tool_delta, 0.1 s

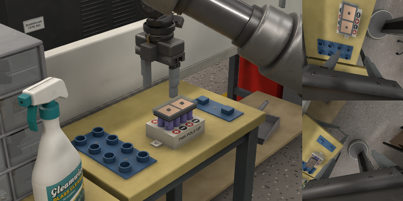R 402 371 1285, 0 100 0, 98 0 19, 110. L 12 489 1015, 0 100 0, 71 0 -71, 73. Camera 681, -1 46 89, 100 2 0

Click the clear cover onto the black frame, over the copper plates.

R501500501 L483507500
